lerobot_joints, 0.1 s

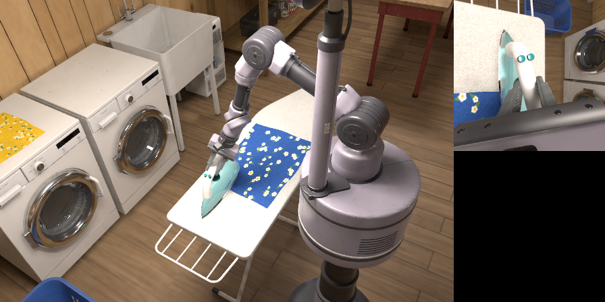R joints -44 57 109 -64 -19 -31, 349 400 1007, 6 42 -90, 48 78 39, 29. Torso joints 385. Camera -761 487 2137, 72 -10 -68, -21 -97 -8
{"j1.pos": -43.6, "j2.pos": 57.4, "j3.pos": 108.5, "j4.pos": -64.4, "j5.pos": -19.2, "j6.pos": -30.6, "grip.pos": 27, "t1.pos": 385.2}

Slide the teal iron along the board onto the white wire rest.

{"j1.pos": -44.3, "j2.pos": 57.7, "j3.pos": 108.0, "j4.pos": -67.7, "j5.pos": -19.7, "j6.pos": -29.3, "grip.pos": 0, "t1.pos": 385.0}
